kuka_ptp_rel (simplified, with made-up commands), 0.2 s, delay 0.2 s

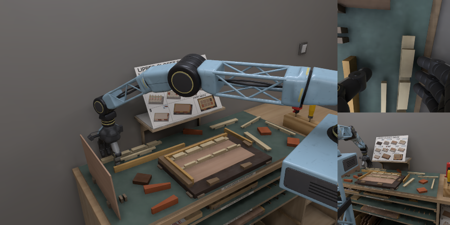R joints -15 83 -10 36 11 60 23, 976 194 898, 4 -1 -100, 97 -25 4, 84, tips 0 -55 176, 30 53 178, 0 53 178, -30 53 178. Torso joints 699. Base. Camera -25 807 1610, 64 -65 -40, -72 -69 -5

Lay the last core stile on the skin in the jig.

PTP_REL {A1 0.02, A2 0.11, A3 0.00, A4 -0.20, A5 0.00, A6 0.11, A7 0.01}
GRIP(85.0)
SET_thumb({thumb_x 0.0, thumb_y 1.2, thumb_z 0.0})
SET_index({index_x 0.0, index_y -1.2, index_z 0.0})
SET_middle({middle_x 0.0, middle_y -1.1, middle_z 0.0})
SET_ring({ring_x 0.0, ring_y -1.2, ring_z 0.0})
